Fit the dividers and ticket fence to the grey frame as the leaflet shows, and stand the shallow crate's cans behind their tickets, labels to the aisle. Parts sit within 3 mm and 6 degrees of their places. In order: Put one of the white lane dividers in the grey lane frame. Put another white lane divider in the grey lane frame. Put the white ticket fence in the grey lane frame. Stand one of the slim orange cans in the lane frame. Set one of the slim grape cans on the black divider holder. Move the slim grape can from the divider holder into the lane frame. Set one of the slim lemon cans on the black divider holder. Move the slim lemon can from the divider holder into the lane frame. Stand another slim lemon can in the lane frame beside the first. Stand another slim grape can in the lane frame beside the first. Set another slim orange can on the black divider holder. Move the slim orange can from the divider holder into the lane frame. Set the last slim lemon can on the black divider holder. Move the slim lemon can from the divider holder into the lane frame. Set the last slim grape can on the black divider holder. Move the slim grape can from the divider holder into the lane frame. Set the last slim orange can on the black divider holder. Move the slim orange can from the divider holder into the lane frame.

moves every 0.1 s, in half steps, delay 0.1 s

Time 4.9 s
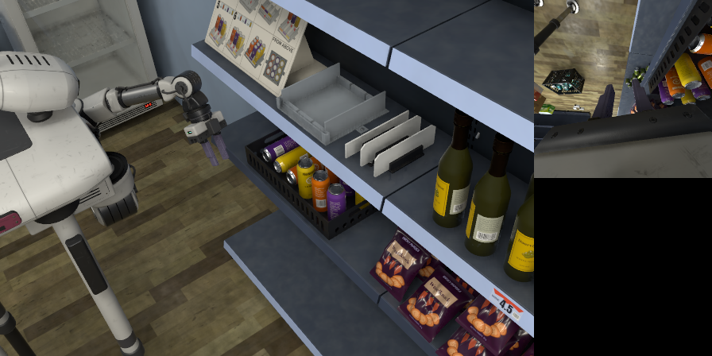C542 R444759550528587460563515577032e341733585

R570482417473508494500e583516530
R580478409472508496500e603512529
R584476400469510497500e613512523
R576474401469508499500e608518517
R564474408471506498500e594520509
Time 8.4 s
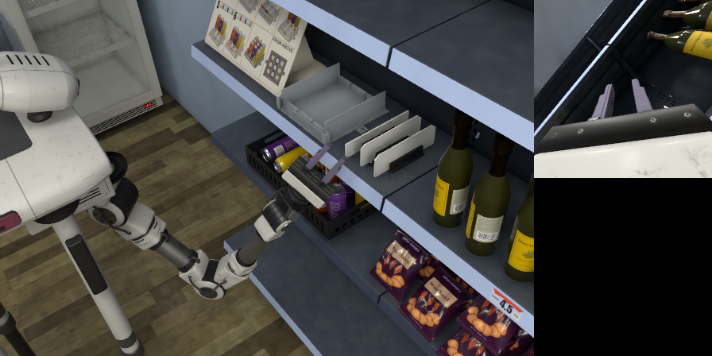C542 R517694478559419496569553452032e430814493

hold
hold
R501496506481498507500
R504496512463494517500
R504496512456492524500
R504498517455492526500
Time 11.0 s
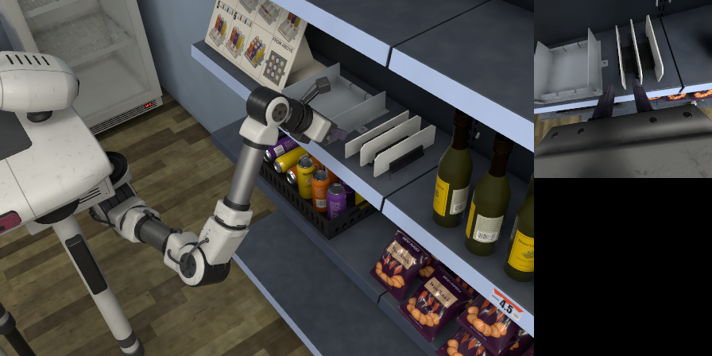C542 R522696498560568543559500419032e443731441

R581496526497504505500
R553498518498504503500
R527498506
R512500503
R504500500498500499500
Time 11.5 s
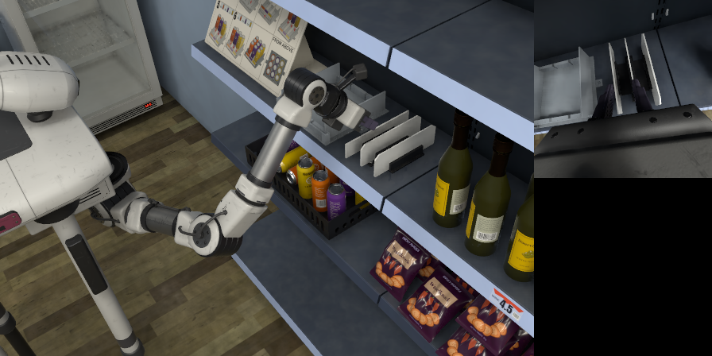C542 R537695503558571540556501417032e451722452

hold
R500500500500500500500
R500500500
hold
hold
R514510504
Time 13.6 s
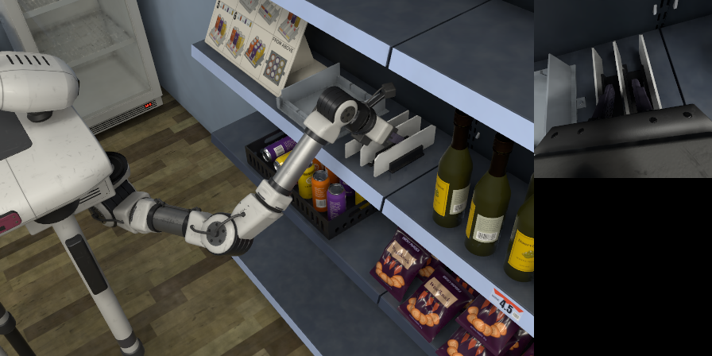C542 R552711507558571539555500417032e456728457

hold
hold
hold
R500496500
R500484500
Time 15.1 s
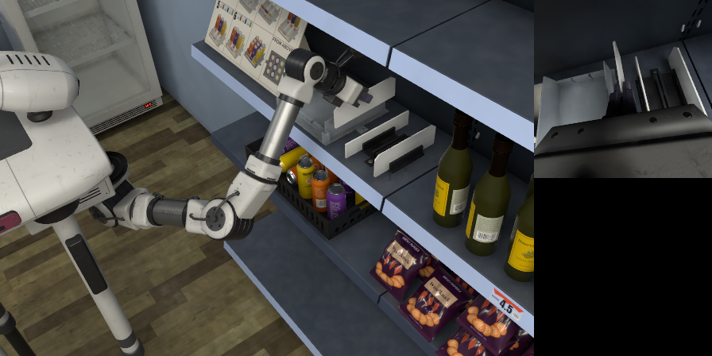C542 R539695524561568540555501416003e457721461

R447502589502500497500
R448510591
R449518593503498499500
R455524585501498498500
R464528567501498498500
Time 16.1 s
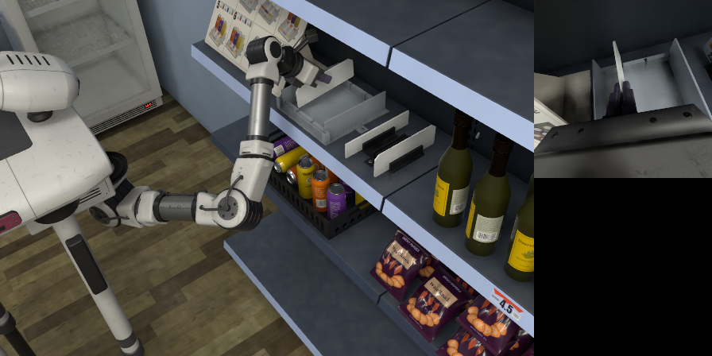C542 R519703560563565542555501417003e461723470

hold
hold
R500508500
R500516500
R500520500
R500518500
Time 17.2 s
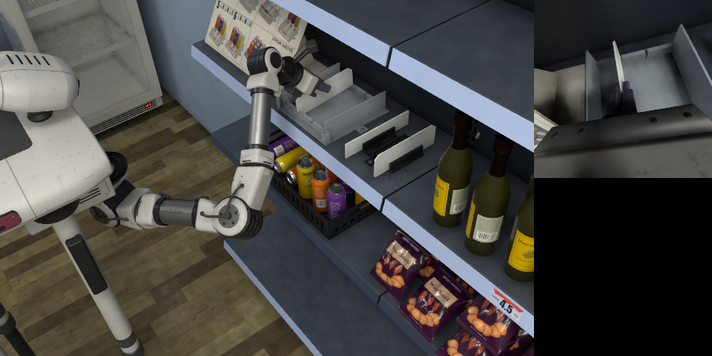C542 R519710559563566542555501417003e461728468

R499512502493500507500
R502512501496500507500
R502512501497500505500
R502510501498500503500
hold
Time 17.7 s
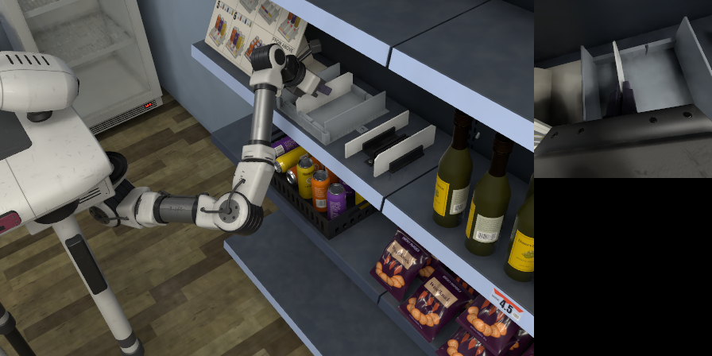C542 R519712560559571539555500416003e461726470

hold
R502502501
R502500501501500498523
hold
R502500501
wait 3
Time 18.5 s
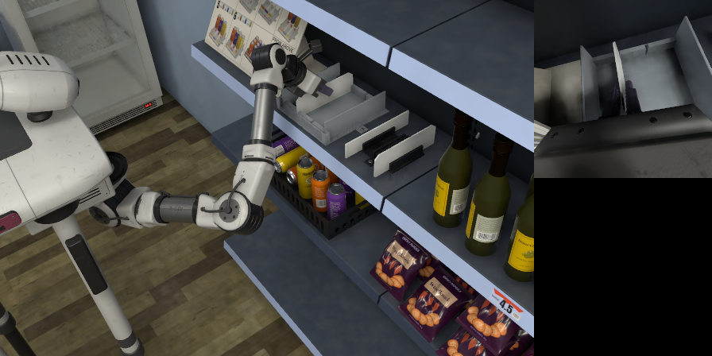C542 R519712560559571539555500416018e462726470

R498496499
R495482497
R488466492
R485454490
R487452487500500500507
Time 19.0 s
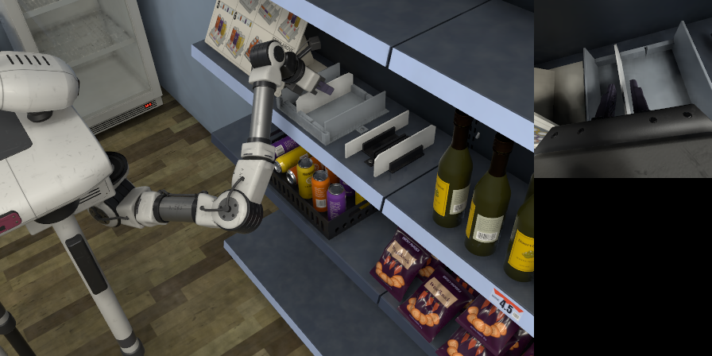C542 R518709559559571539555500416026e461724470

R497458475
R509464460
R524470441e492498483
R536474426
R548482412
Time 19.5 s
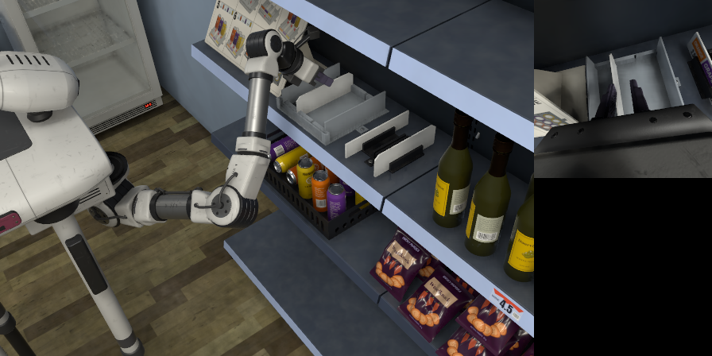C542 R518699552559571539555500417026e459719468

R554488402
R558492399
R561496399
R562500400
R564502401
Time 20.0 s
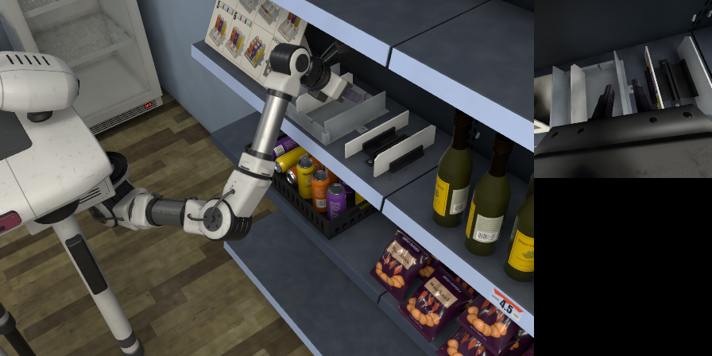C542 R531695528559571539555500417033e455720459

R565506404e499500497
R563510410499502502500
R558516425
R552518441
R541520462
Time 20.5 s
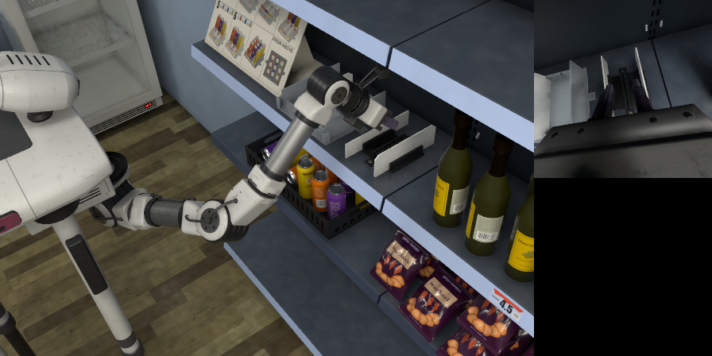C542 R549697501558571539555501417033e455719459

R527518480
R514512493500500500500
hold
hold
hold
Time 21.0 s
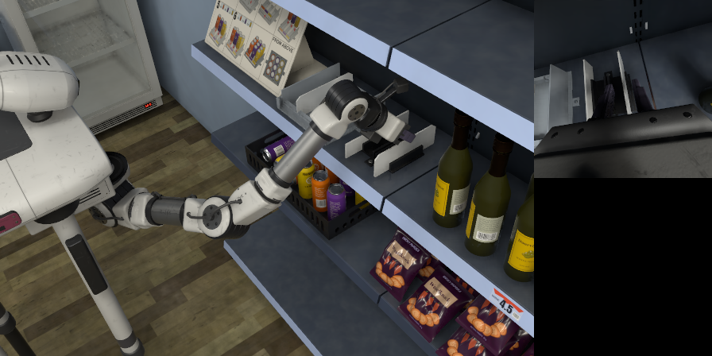C542 R556700496558571540555501417033e455718461

hold
hold
R505514503
R512528508498500499500
R513540509
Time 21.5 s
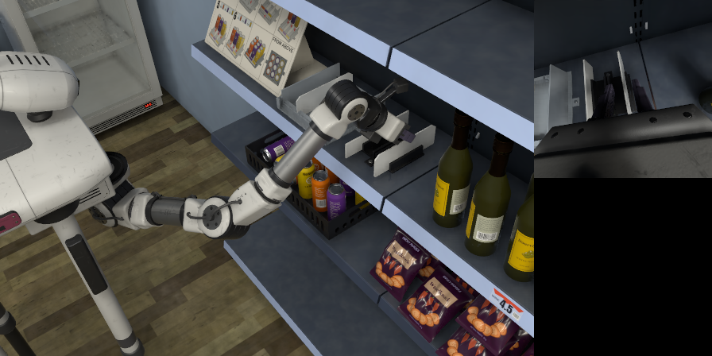C542 R556701496558571539555501417033e456719460

R513540509
R508536505
R506530506500500500468
R503516502
hold
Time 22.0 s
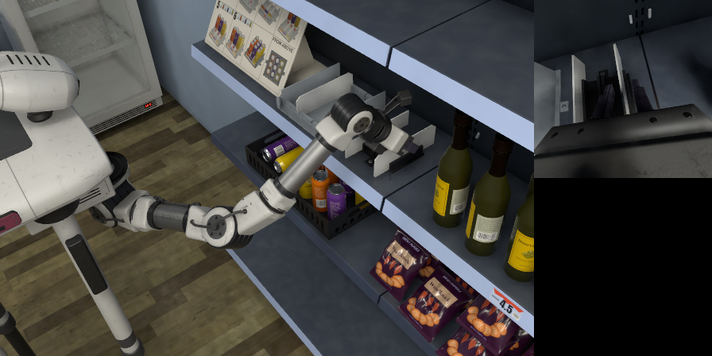C542 R559710498558571539555500417033e456726459

hold
hold
hold
hold
hold
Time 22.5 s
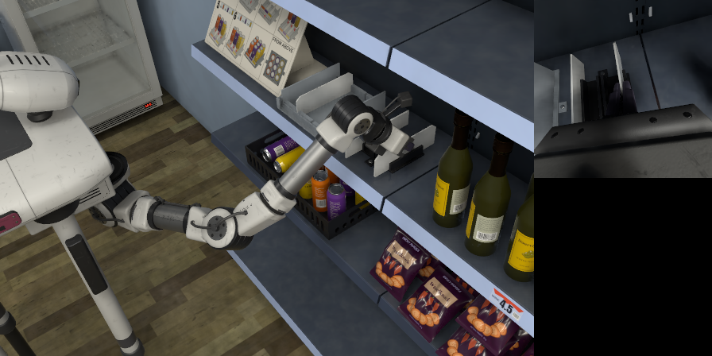C542 R559711498558571539555500416003e456726459

R500498500
R500484500
R500466500
R494454506
R487454516501500498500
R473456538502500497500
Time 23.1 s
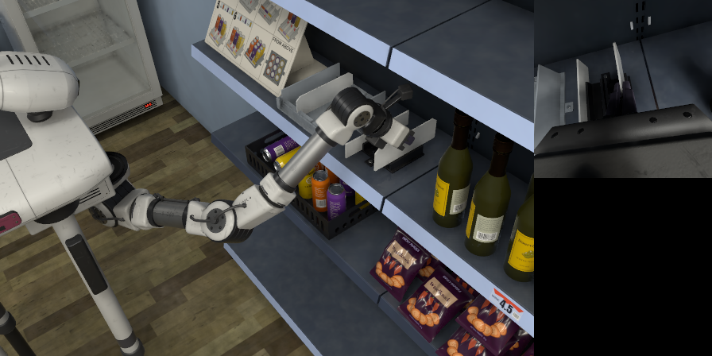C542 R559706498558571539555500417002e457721461

R457460558502500497500
R442464579502500497500e499506497
R433468592503498495500
R432478601503498495500
R434488602504500498500
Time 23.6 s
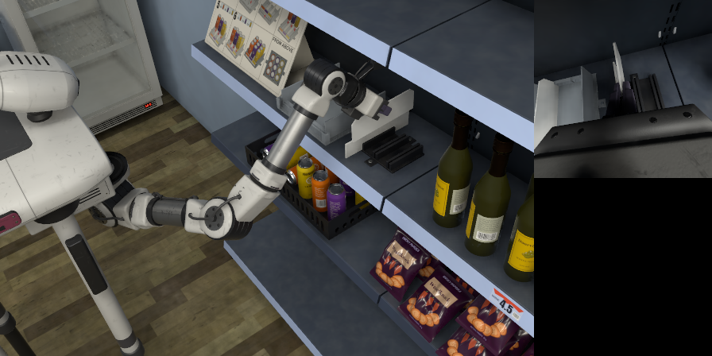C542 R546695515561568540555500417002e456720461

R441498598503500499500
R450510589
R458524580501500498500e514518519
R463536571
R473538552
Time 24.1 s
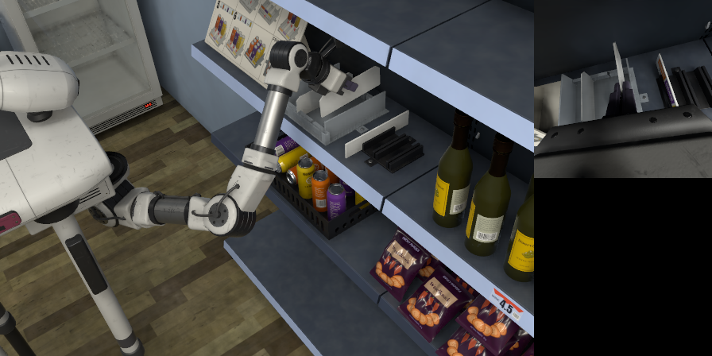C542 R533695537562567541555500416002e458722464

R485532531
R494520513
R498508506501498498500
R499502502
hold
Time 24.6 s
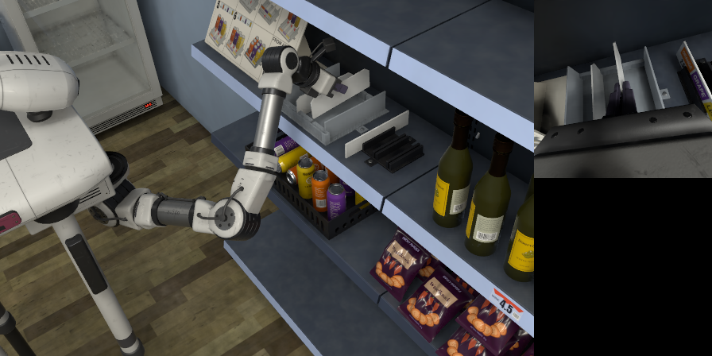C542 R528703547563566541555500416002e460726465

hold
hold
R500506500
R500514500
R500520500
R497520501
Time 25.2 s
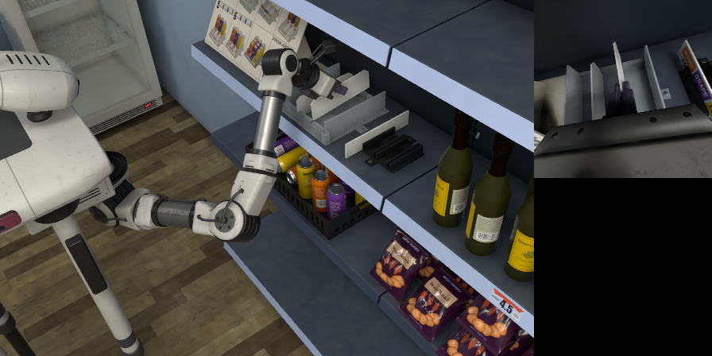C542 R528705547563565542555500417002e460727465

R497520498
R497518498
R495516497499500502500
R495514497498500503500
R498512499497500505500
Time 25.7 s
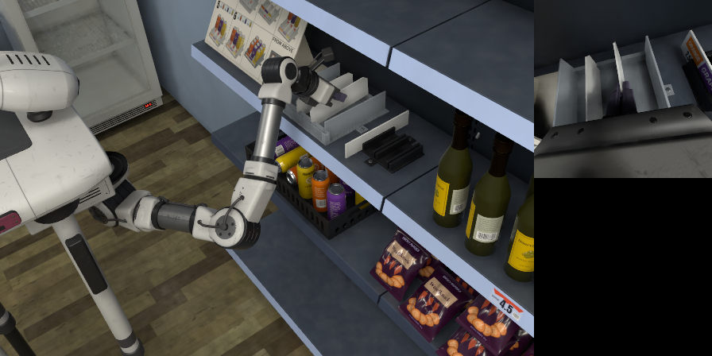C542 R527709547563566541555500416002e459731463

R500512500495500508500
R502514501495500508500
R502512501497500505500
hold
R502506501500500500500
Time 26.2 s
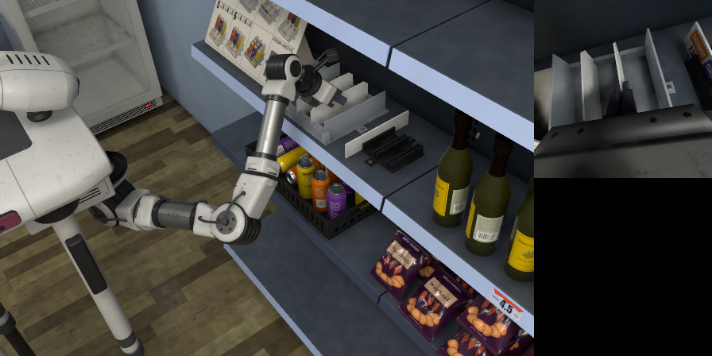C542 R527712547559571539555500416002e460729465

hold
hold
R502504501
R502500501501500498523
hold
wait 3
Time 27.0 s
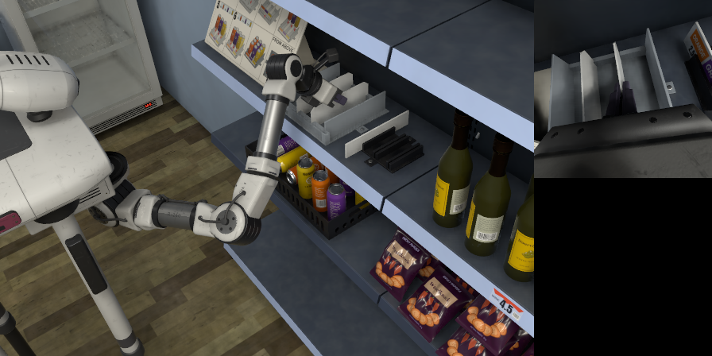C542 R527712547559571539555500416006e460729465

hold
R500496500
R495482497
R488466492
R485456490
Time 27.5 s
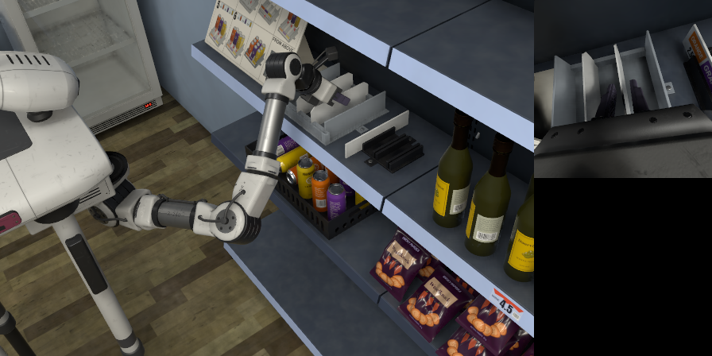C542 R527710547559571539555500417025e460728465

R487454487
R498462477
R510470463499500502500
R523480446
R535484432
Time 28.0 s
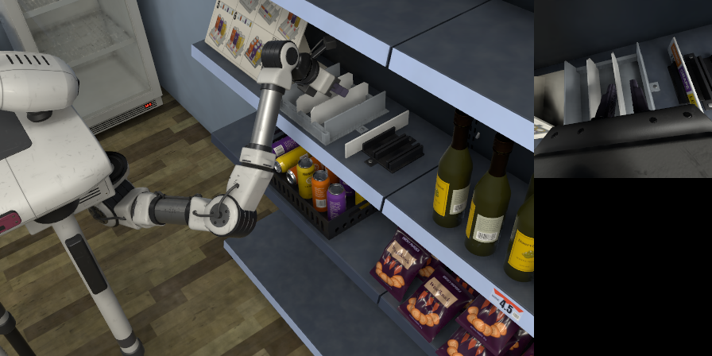C542 R526700541558571539555500417025e458722464

R548492419499500502500
R555500414498500503500e493502488
R557508423498502503500e499502497
R552514438497502505500
R541514460495500504500
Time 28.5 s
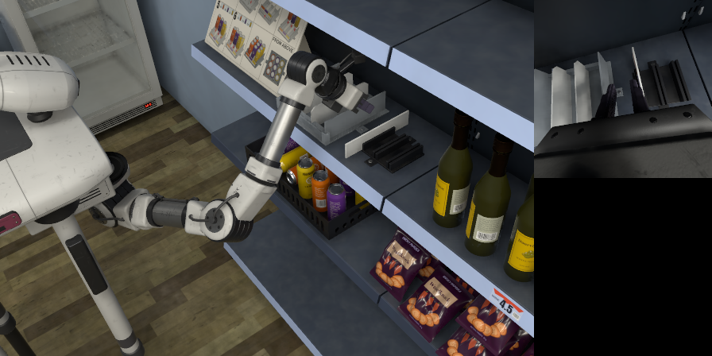C542 R539699520557573538555501416025e456721461

R530512476496500502500
R517508489
hold
hold
R500500500
hold
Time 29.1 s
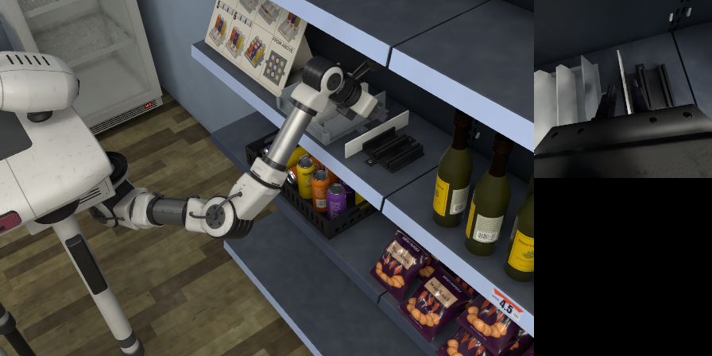C542 R545701516555575536555500417025e457720462

hold
R505516503
R509530508
R513540509
R512540508
R508538505
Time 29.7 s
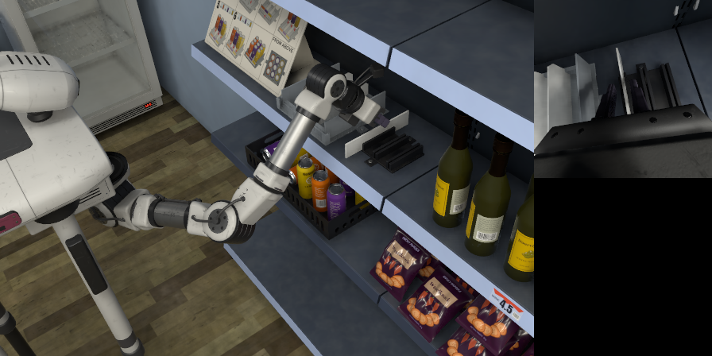C542 R547707517555575536555500416025e457723461

R507530504500500500475
R503516502
hold
hold
hold
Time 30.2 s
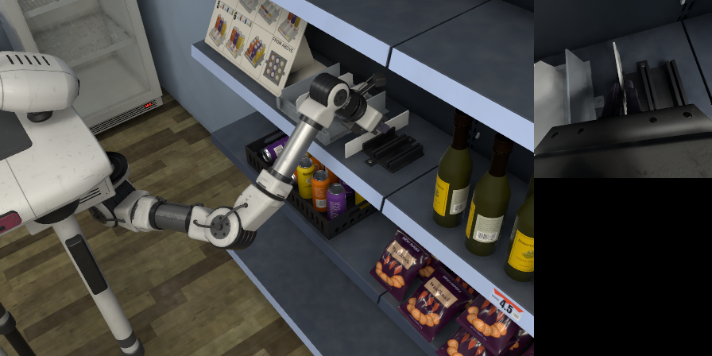C542 R548713518555575536555500416011e457728461

hold
R500498500
R501482498
R498466499
R494456498500496500500
R487456501501492498500
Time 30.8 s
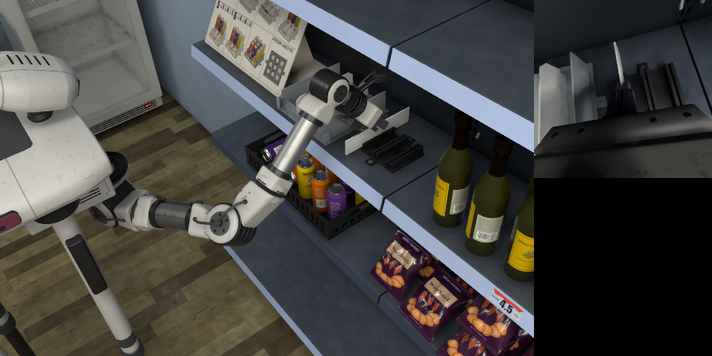C542 R548709518555575537555500417003e458725462

R471458508501480498500
R454462513502470497500
R437466516505458496500
R428472520508450495500
R424480522508446495500e503524495
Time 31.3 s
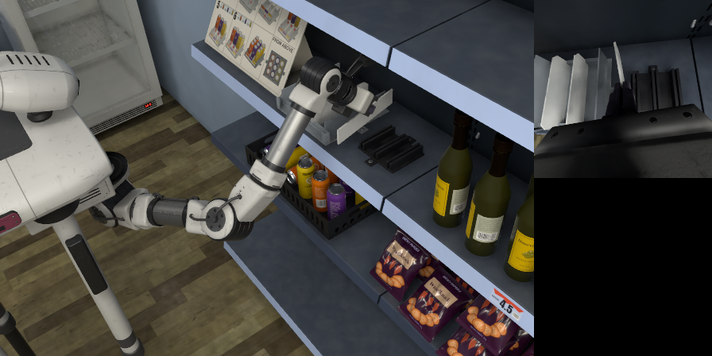C542 R540699520550573546568500427003e456721461

R423486524507446497500e506524502
R424490529507446497500e505518503
R424492532507446497500e499508497
R424494536508444495500e499502497
R425494539508442495500e500496500
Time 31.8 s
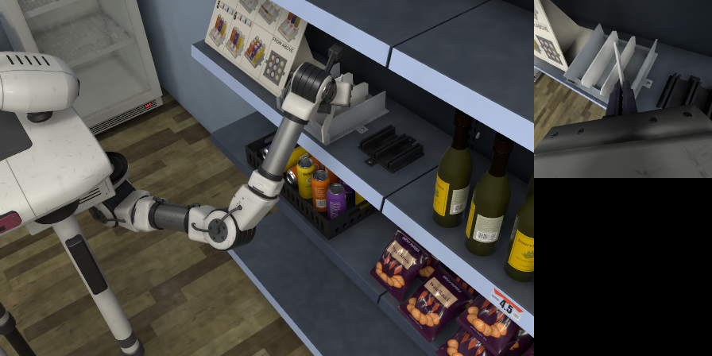C542 R518695527521568571596500472003e457726460

R430500543507442497500e503490507
R437502542504444498500e502484511
R446510539501444498500e504476517
R458516535498446499500e507472526
R474522529496452500500e508468532
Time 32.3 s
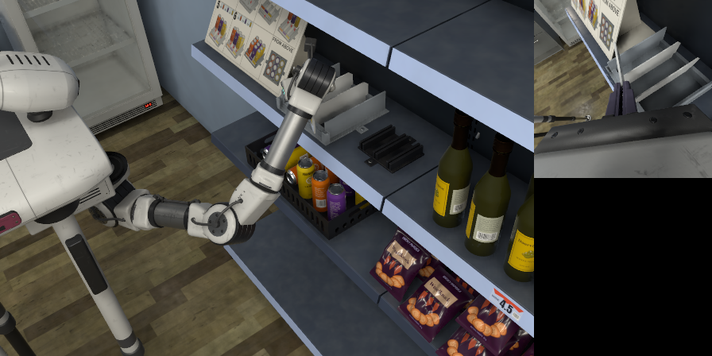C542 R500695537484564575597496524003e457723462

R491528521491460499500e505464532
R502526511490472501500e507468533
R507520504492482502500e506478528
R506512502494490501500e500484514
R502506501e496486500
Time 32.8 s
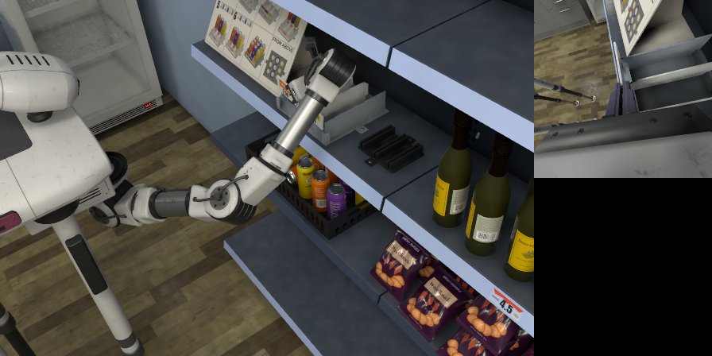C542 R498701542461568562584499554003e459715470

Re493488493
hold
hold
hold
R500506500
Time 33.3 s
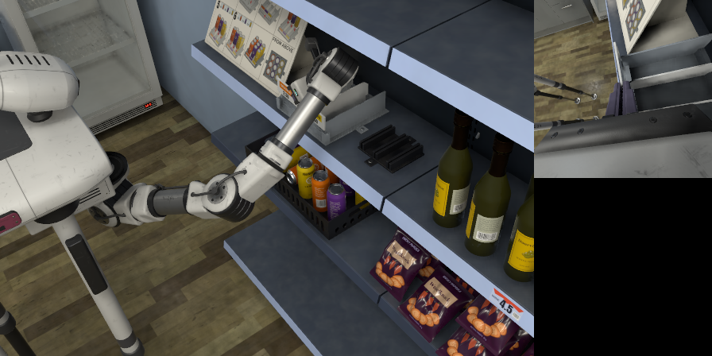C542 R498702542460569560583500555003e458713469

R500514500498500499500
R500520500
R500520500498500499500
R502516497
R505514492498500499500
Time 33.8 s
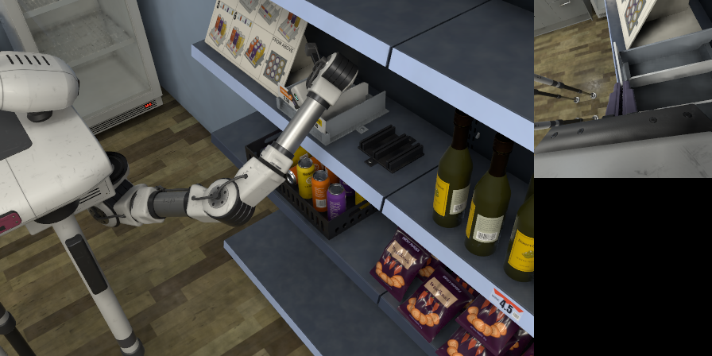C542 R498706542461570560583500555003e458715468

R503512495497500498500
R501514498493500496500
R500514500492500495500
R500514500493500496500
R500516500
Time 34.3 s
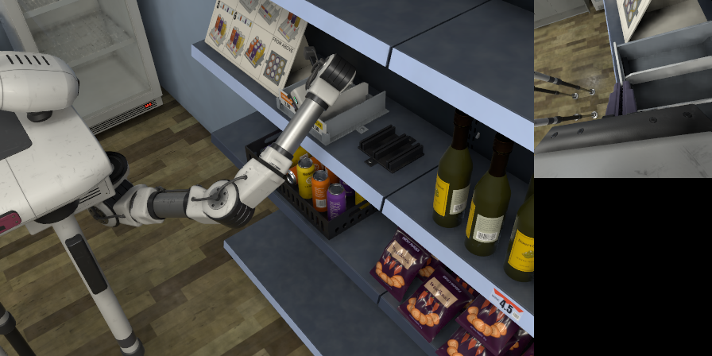C542 R498709542462574556583500555003e458716467

R500520500497500498500
R500518500
R500516500
hold
R500506500
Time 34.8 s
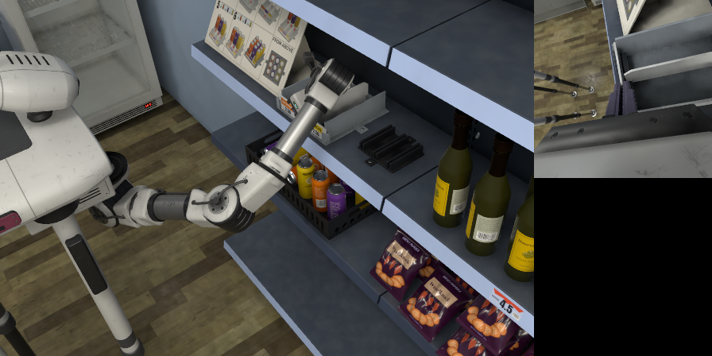C542 R498713542463575555583500555003e458717466

hold
hold
R500502500
R500500500499500502515
hold
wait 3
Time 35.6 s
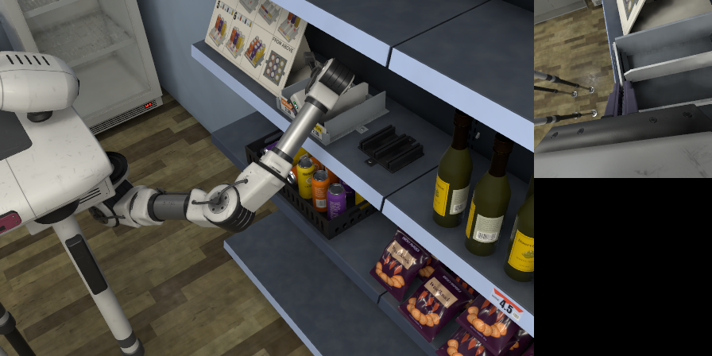C542 R498713542463575555583500555013e458717466

hold
R500496500
R501482491
R502466482e492472502
R498458477501502498500e487470494
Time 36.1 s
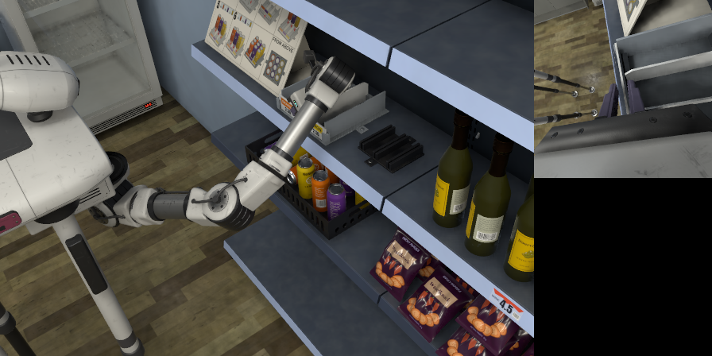C542 R498711541463575555583500555018e458717466

R493462478503506499540
R478472479506512499540
R464486479507520500540
R452504478508528498540
R450524477510534499540
